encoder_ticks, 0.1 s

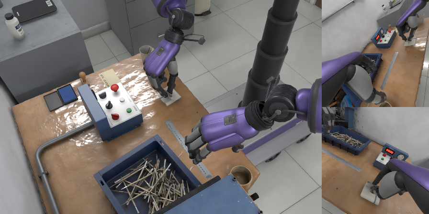R joints 56 32 -100 110 13 -64 101, 607 -45 46, -3 23 -97, 100 5 -1, 0, tips 27 70 216, 29 94 219, 11 79 110, -18 75 98, -39 73 89. L joints 60 67 -88 117 48 -38 30, 632 360 157, 0 0 -100, -82 57 0, 112, tips 26 -13 218, 37 -151 219, 7 -151 219, -22 -152 213, -48 -156 191. Torso joints 638. Camera 1043 774 1129, -27 -55 -79, -87 50 -5
2688,2407,915,3297,2192,1320,3198,0,27,70,216,29,94,219,11,79,110,-18,75,98,-39,73,89,2732,2810,1046,3383,2594,1612,2391,112,26,-13,218,37,-151,219,7,-151,219,-22,-152,213,-48,-156,191,638

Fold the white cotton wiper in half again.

2651,2412,909,3311,2070,1300,3233,0,30,102,203,35,61,204,11,79,110,-18,75,98,-38,73,89,2732,2810,1046,3383,2593,1613,2391,112,26,-13,218,37,-151,219,7,-151,219,-22,-153,213,-48,-156,191,639
